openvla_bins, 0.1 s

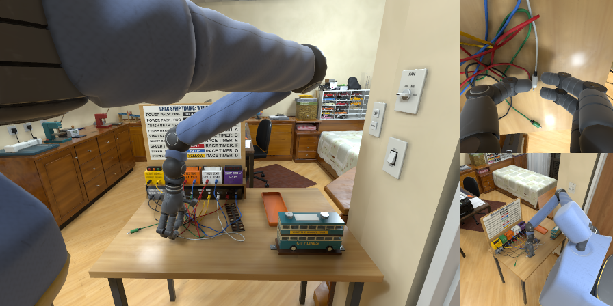R -209 295 802, -9 94 34, -26 31 -92, 13, tips 0 -19 158, 15 17 160, -15 18 160. Base. Camera 556, -2 -95 -31

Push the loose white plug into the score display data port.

129 133 129 127 128 126 23 128 128 128 128 128 128 128 128 128 128 128 128
